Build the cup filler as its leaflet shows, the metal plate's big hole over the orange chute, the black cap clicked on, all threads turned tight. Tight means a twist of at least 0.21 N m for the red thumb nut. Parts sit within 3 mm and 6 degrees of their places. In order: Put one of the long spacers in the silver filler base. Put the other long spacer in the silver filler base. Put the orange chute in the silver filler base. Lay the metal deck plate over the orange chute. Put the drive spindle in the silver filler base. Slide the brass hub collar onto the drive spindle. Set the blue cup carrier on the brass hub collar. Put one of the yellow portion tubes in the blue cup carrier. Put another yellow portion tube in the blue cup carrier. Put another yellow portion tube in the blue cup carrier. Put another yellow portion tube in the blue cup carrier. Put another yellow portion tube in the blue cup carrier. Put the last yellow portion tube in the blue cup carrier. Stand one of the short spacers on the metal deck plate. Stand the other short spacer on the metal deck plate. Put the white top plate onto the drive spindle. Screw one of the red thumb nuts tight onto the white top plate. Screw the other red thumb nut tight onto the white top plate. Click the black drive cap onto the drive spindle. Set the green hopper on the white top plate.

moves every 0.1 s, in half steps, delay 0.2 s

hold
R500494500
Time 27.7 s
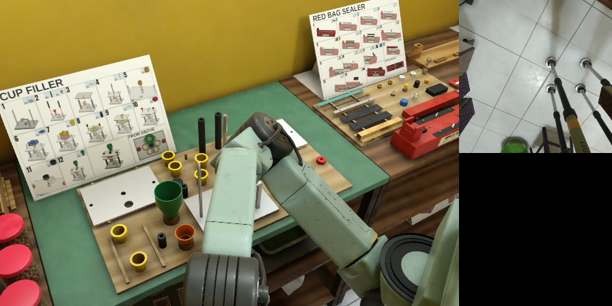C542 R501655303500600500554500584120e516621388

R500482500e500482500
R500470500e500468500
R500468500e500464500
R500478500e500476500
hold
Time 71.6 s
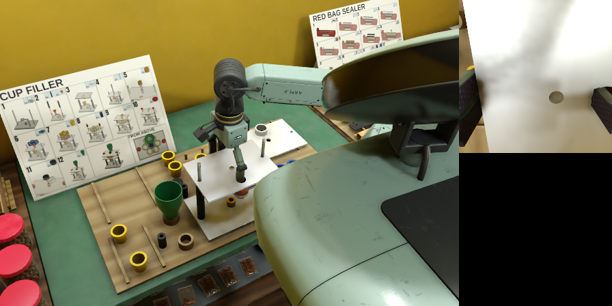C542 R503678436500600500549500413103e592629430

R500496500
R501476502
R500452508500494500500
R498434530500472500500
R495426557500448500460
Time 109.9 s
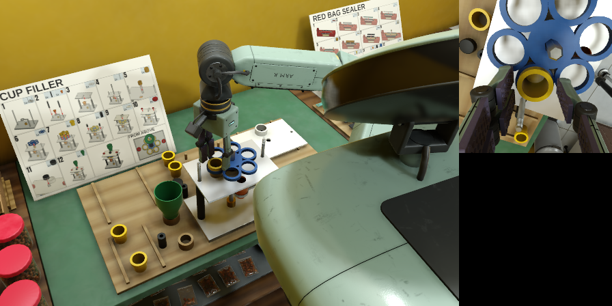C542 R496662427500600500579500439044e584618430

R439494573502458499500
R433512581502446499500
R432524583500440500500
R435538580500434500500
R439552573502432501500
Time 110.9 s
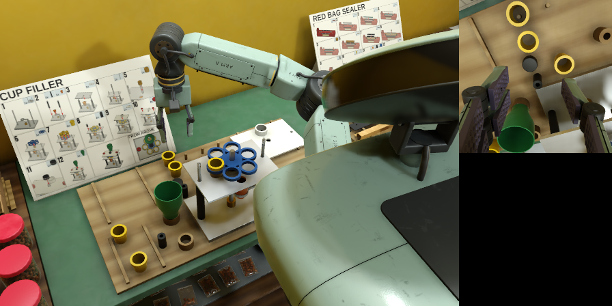C542 R469672459501600499598500521054e554633443

R495576505501478502500
R499548502501490502500
R501520502
hold
hold
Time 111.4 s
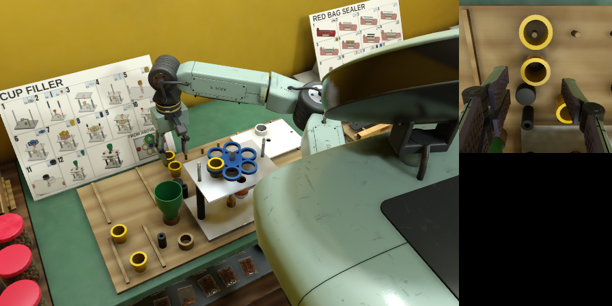C542 R466692463500600499587500549054e553641445

R500512500
R499524498
R499530498
R500528500
R500526500
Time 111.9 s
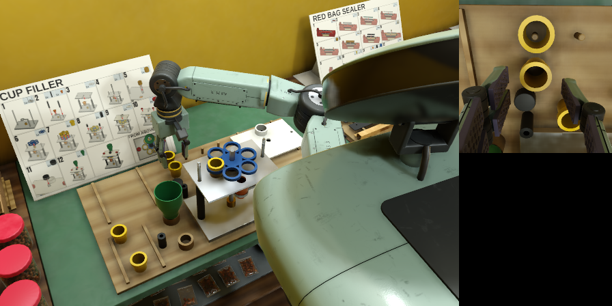C542 R465696463500600500587500549054e554642445

R500526500
R500520500
R500510500
hold
hold
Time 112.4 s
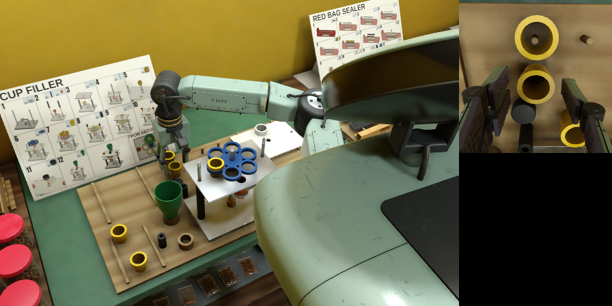C542 R465702463500600500587500550054e554645446

R500500500500500500480
hold
hold
hold
hold
hold
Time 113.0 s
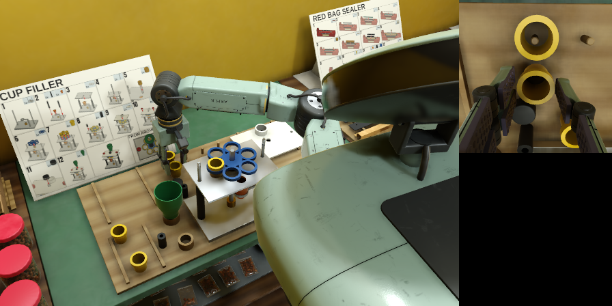C542 R465702463500600500587500549038e554646446

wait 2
R500478500
R502454499
R503424495500498500500
R508408492500494500500
R515396486500490500500
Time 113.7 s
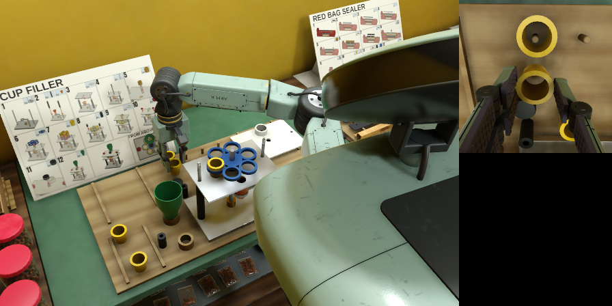C542 R465698463500600500587500549037e554643445

R521396478500486500500
R530398467499484498500
R539408460499484498500
R547416452499484498500
R553424444498482499500
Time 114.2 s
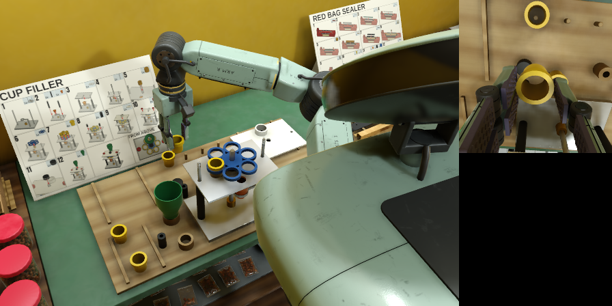C542 R470672458500600500582500558037e557631442

R559434438498482499500
R563444435498484499500
R567452429499484498500
R569460427498484499500
R572472424498486499500
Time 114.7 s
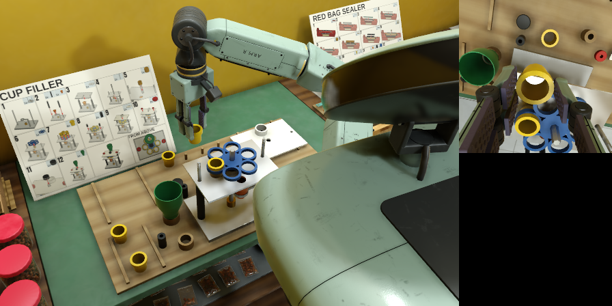C542 R484653443500600501572500570037e569623437

R572484424498486499500e569486466
R561512435498490499500e570482460
R545538452498494499500e558500471
R524550475e535520492
R510546491e517522501
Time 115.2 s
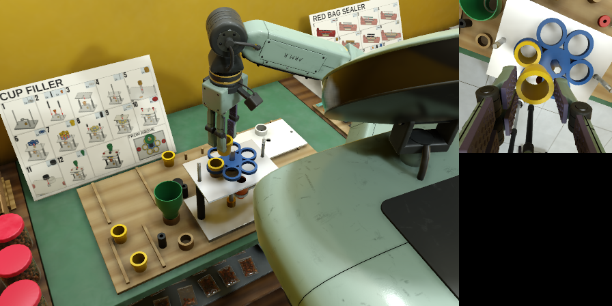C542 R502647425500600501563499578037e586620430

R501528498
hold
R500502500
hold
hold
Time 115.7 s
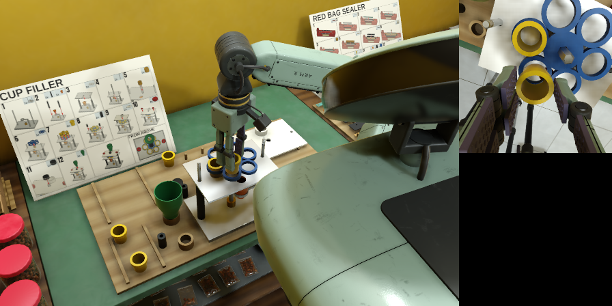C542 R505656421500600500562500579037e590623429

R500502500
R500504500
R500510500
R500516500
R500522500
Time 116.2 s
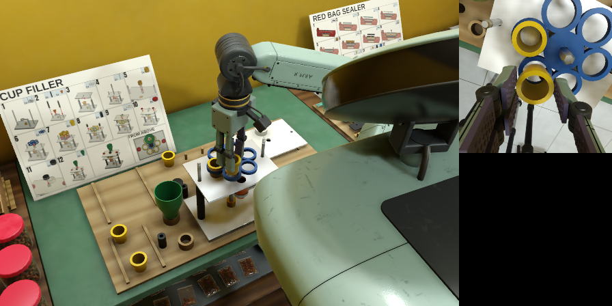C542 R505657421500600500562500579037e591624429

R500526500
R500530500
R500530500
R500520500
hold
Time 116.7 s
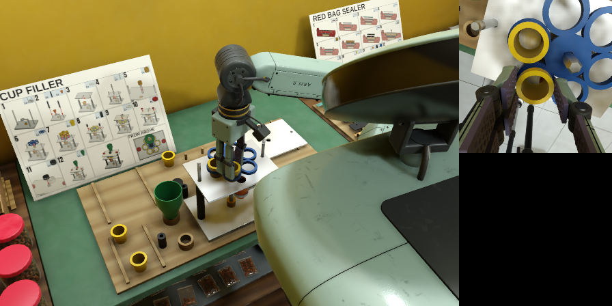C542 R505663421500600500562500579037e591627430

hold
hold
R500500500500498500510
R500500500500498500507
hold
hold
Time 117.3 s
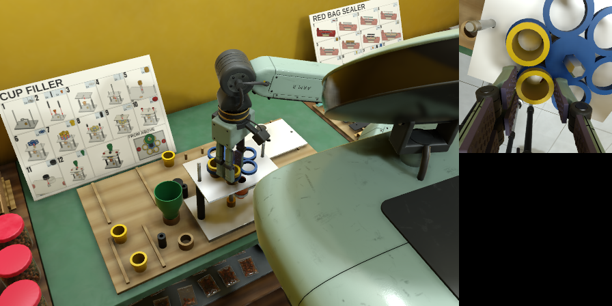C542 R505665421500600500562500579037e592628430

hold
hold
hold
hold
R500498500
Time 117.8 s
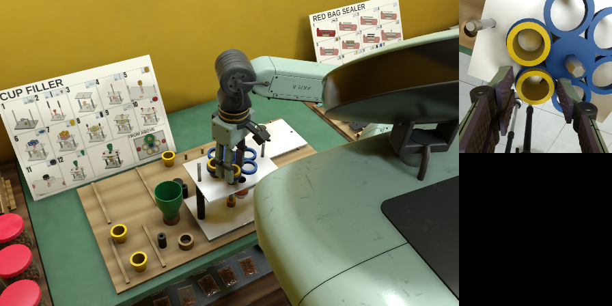C542 R505665421500600500561500579044e592628431

R500480500
R497460497500502500500
R482454488500506500500
R465462479500512500510e466452497
R442488464500524500500e451444497
R429514453500538500500e434462510
